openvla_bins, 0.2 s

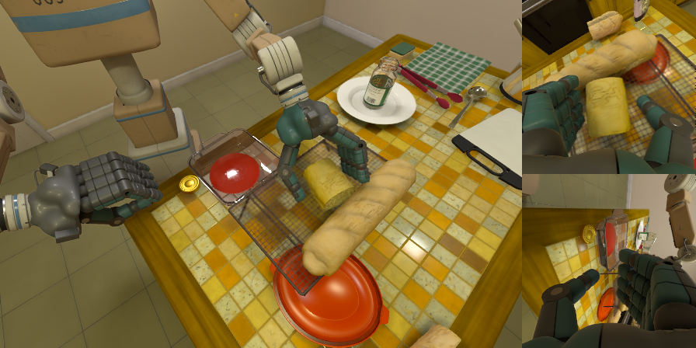R -262 40 530, 73 -12 67, 38 -75 -55, 34, tips 0 -32 180, 43 28 184, 14 28 184, -14 28 184, -43 28 183. L 144 12 540, 40 89 22, -92 40 6, 106, tips 0 67 180, 43 -64 184, 14 -64 184, -14 -64 184, -43 -64 184. Camera 588, -4 -58 -81

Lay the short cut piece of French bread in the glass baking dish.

128 128 128 128 128 128 55 128 128 128 128 128 128 128 128 128 128 128 128 128 128 128 128 128 128 128 128 128 171 128 128 128 128 128 128 128 128 128 128 128 128 128 128 128
